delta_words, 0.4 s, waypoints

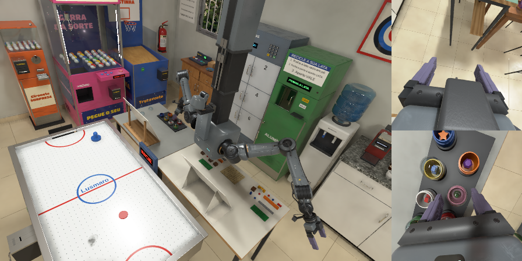R -48 1265 1902, -32 94 11, 33 0 94, 67. L 815 1111 611, 48 71 -52, -74 0 -68, 94. Base. Camera 1322, 8 60 80, 99 -13 0

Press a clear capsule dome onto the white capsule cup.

R left 40 up 40 away 10 ccw 1 L right 0 tipaway 0 B500500500
